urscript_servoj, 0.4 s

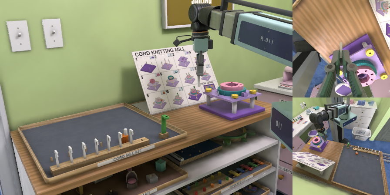R joints 65 102 50 50 1 -102 -62, 287 -494 193, 1 1 -100, -4 -100 -1, 4. Torso joints 614. Base. Camera 471 619 421, 3 -96 -28, -100 -2 -5
servoj([1.1278, 1.7790, 0.050, 0.050, 0.0096, -1.7804, -1.0876])
rq_move(244)
set_torso([0.614])
set_base([0.000, 0.000, 0.0000])

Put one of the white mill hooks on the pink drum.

servoj([1.3691, 1.8113, 0.064, 0.064, 0.0061, -1.8149, -1.7101])
rq_move(254)
set_base([0.000, 0.000, 0.0003])
